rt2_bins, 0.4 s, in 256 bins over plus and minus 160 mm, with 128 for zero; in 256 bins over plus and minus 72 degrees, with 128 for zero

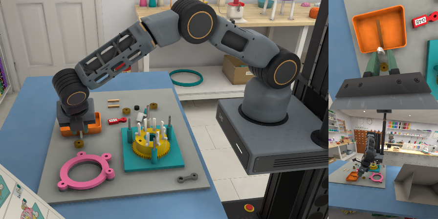R 637 19 56, 2 -44 -90, -100 -5 1, 22. Base. Camera 529 799 573, -15 -84 -52, -99 16 3

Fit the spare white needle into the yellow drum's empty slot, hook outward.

0 130 126 155 143 138 159 196 128 128 128
